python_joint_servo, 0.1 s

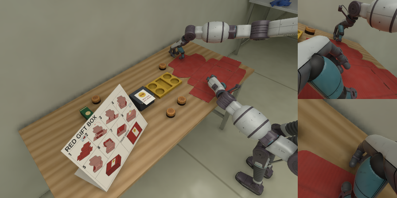R joints 82 5 -63 44 39 -60 34, 937 21 785, -16 -1 -99, 98 8 -16, 24, tips 24 28 133, 25 91 135, 8 54 93. L joints 0 13 0 120 67 -41 5, 515 86 826, 19 -85 -49, -97 -9 -23, 50, tips 21 -23 153, 30 -93 154, 5 -93 155. Torso joints 497. Base. Camera 104 1079 1697, 52 -45 -72, -68 -73 -4
right.servo_j([1.428, 0.094, -1.107, 0.768, 0.678, -1.052, 0.586])
right.gripper.move(0.024)
right.move_thumb(0.024, 0.028, 0.133)
right.move_index(0.025, 0.091, 0.135)
right.move_middle(0.008, 0.054, 0.093)
left.servo_j([0.007, 0.230, -0.006, 2.099, 1.162, -0.714, 0.080])
left.gripper.move(0.050)
left.move_thumb(0.021, -0.023, 0.153)
left.move_index(0.030, -0.093, 0.154)
left.move_middle(0.005, -0.093, 0.155)
torso.move(0.497)
base.move(0.000, 0.000, 0.000)

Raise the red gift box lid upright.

right.servo_j([1.411, 0.115, -1.108, 0.818, 0.684, -1.096, 0.593])
right.gripper.move(0.025)
right.move_index(0.024, 0.091, 0.137)
right.move_middle(0.008, 0.055, 0.093)
left.servo_j([0.010, 0.230, -0.006, 2.099, 1.159, -0.716, 0.083])
left.move_thumb(0.021, -0.023, 0.154)
left.move_index(0.030, -0.093, 0.155)
